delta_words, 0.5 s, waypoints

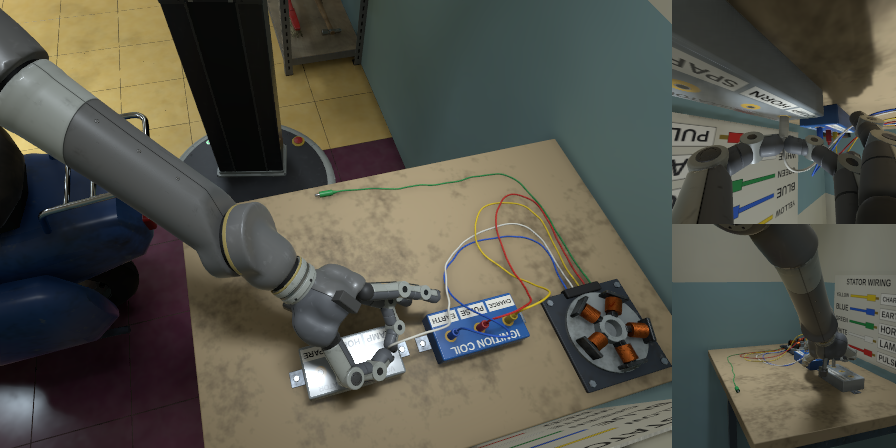R 106 609 118, 74 56 -37, 45 0 90, 0, tips 0 -13 157, 30 94 176, 0 9 159, -30 100 175. Camera 674, 4 88 48, 100 -4 0

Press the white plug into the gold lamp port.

R left 2 away 1 open 15t500493501i500529482m500510501r500525482
